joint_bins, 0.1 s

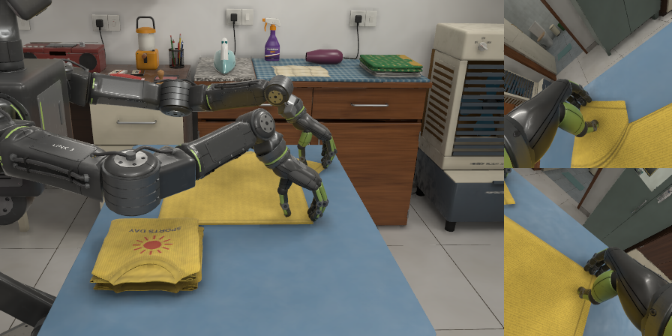R joints 82 28 -78 77 -126 71 -129, 644 -130 16, -1 1 -100, 100 0 -1, 36, tips 15 21 124, 21 72 125, 4 72 125, -12 73 122, -27 75 109. L joints 78 12 -56 42 43 -67 24, 727 156 16, 0 1 -100, -100 1 0, 40, tips 15 -20 125, 21 -74 125, 4 -74 125, -12 -75 122, -28 -77 109. Torso joints 241. Base. Camera 475 -1120 517, 6 93 -37, 100 -6 2

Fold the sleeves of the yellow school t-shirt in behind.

128 128 128 128 128 128 128 96 128 128 128 128 128 128 128 128 128 128 128 128 128 128 128 128 127 128 127 128 129 128 106 128 128 128 128 128 128 127 128 128 128 128 128 128 128 128 128 128 128 128
